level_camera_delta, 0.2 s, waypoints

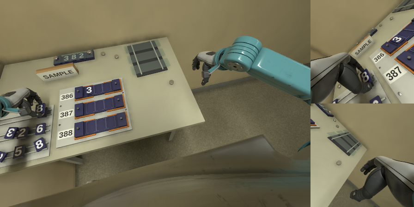R 181 458 380, 0 100 0, -26 0 97, 66, tips 15 6 125, 21 87 125, 4 87 125. L -449 490 245, 0 100 1, 30 1 -95, 26, tips 15 -18 124, 15 -74 125, 6 -43 71. Base. Camera 556, 0 88 47, 100 0 0

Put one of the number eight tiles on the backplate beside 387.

R500500500t500500500i500501500m500500500 L557495510500502500496t501497500i500503500m500500500
